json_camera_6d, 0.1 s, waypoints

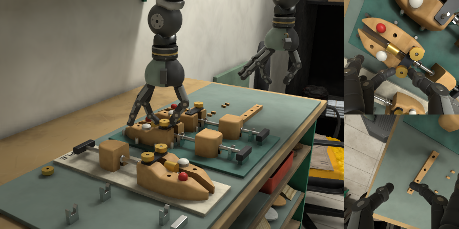R 303 -102 1111, 0 94 34, -100 -1 2, 31, tips 0 -25 145, 23 102 130, 0 23 146, -23 103 129. L -18 9 938, -1 94 35, 100 3 -4, 21, tips 0 20 145, 23 -79 145, 0 -19 147, -23 -79 145. Base. Camera 1320, 1 -94 -34
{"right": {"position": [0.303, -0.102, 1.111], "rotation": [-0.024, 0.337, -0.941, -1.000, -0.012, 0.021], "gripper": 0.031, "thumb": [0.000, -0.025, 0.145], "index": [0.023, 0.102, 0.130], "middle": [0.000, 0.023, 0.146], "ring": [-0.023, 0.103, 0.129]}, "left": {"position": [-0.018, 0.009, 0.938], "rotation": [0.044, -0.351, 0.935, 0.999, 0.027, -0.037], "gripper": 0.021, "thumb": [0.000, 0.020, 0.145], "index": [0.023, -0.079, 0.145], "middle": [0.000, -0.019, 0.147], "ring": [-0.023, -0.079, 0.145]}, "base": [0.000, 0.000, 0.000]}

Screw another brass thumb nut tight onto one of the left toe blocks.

{"right": {"position": [0.303, -0.102, 1.111], "rotation": [-0.011, 0.343, -0.939, -1.000, -0.010, 0.008], "gripper": 0.030, "thumb": [0.000, -0.025, 0.145], "index": [0.023, 0.102, 0.130], "middle": [0.000, 0.024, 0.146], "ring": [-0.023, 0.103, 0.129]}, "left": {"position": [-0.019, 0.009, 0.939], "rotation": [0.018, -0.342, 0.940, 1.000, 0.017, -0.013], "gripper": 0.006, "thumb": [0.000, 0.019, 0.144], "index": [0.023, -0.080, 0.145], "middle": [0.000, -0.017, 0.146], "ring": [-0.023, -0.078, 0.145]}, "base": [0.000, 0.001, -0.001]}
